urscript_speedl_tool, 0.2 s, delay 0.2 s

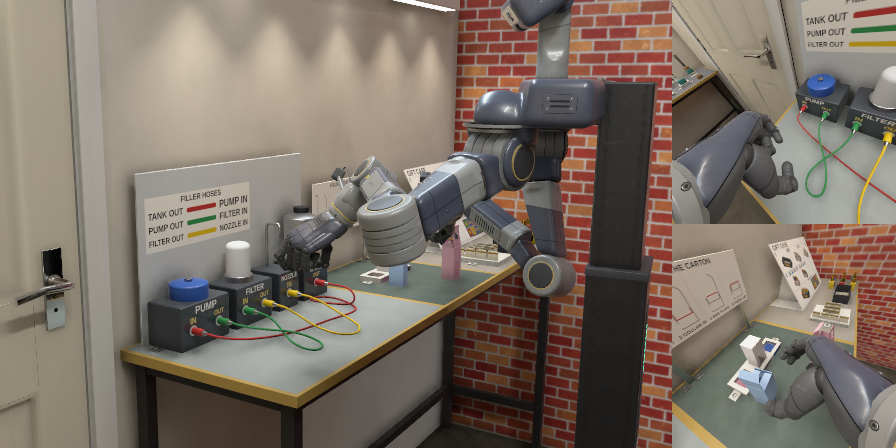R 219 409 1963, -59 77 25, 40 0 92, 67, tips 15 6 124, 23 88 126, 6 88 125, -10 40 66, -21 39 60. L -65 363 1446, -14 94 32, 92 0 40, 18, tips 17 -24 107, 17 -70 108, 7 -43 74, -10 -41 66, -21 -39 59. Base. Camera 534, 0 18 98, 100 -1 0

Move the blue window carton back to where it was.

speedl(in_tool([-0.003, 0.005, 0.147, 0.00, 0.00, 0.00]), a=5) # right
rq_move(77) # right
set_thumb([0.000, 0.000, 0.000]) # right
set_index([0.000, 0.000, 0.000]) # right
set_middle([0.000, 0.000, 0.000]) # right
set_ring([0.000, 0.000, 0.000]) # right
set_little([0.000, 0.000, 0.000]) # right
speedl(in_tool([0.000, 0.000, 0.000, 0.00, 0.00, 0.00]), a=5) # left
rq_move(206) # left
set_thumb([0.000, 0.000, 0.000]) # left
set_index([0.000, 0.000, 0.000]) # left
set_middle([0.000, 0.000, 0.000]) # left
set_ring([0.000, 0.000, 0.000]) # left
set_little([0.000, 0.000, 0.000]) # left
set_base([0.000, 0.000, 0.00])
